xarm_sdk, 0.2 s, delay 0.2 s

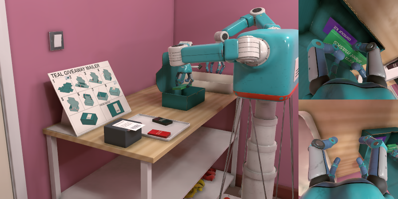R 373 -259 163, 6 27 -96, 73 65 23, 70, tips 0 -41 123, 41 0 123, 0 42 123, -41 0 123. L 451 5 115, 0 1 -100, -100 10 0, 50, tips 0 21 120, 19 0 91, 0 -42 128, -20 0 91. Base. Camera -304 1642 535, 50 -82 -27, -86 -52 0
right.set_servo_cartesian([372.5, -258.6, 162.5, 166.7, -8.7, 133.9])
right.set_gripper_position(470)
right.move_thumb(0.0, -41.3, 123.0)
right.move_index(41.3, 0.0, 122.8)
right.move_middle(0.0, 41.8, 123.2)
right.move_ring(-40.9, 0.0, 122.7)
left.set_servo_cartesian([450.6, 4.8, 114.9, -180.0, 0.7, -95.7])
left.set_gripper_position(336)
left.move_thumb(0.0, 20.8, 120.2)
left.move_index(19.4, 0.0, 91.4)
left.move_middle(0.0, -42.4, 128.0)
left.move_ring(-19.5, 0.0, 90.8)
base.move(0.0, 0.0, 0.0)

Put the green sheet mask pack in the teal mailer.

right.set_servo_cartesian([372.5, -258.2, 162.6, 166.7, -8.7, 133.9])
right.set_gripper_position(473)
right.move_thumb(0.0, -41.2, 123.1)
right.move_index(41.6, 0.0, 122.8)
right.move_middle(0.0, 42.1, 122.7)
right.move_ring(-41.2, 0.0, 122.8)
left.set_servo_cartesian([457.1, -21.3, 115.5, -179.7, 0.4, -92.1])
left.set_gripper_position(235)
left.move_thumb(0.0, 7.2, 113.3)
left.move_index(19.5, 0.0, 91.3)
left.move_middle(0.0, -17.6, 123.4)
left.move_ring(-19.6, 0.0, 90.8)
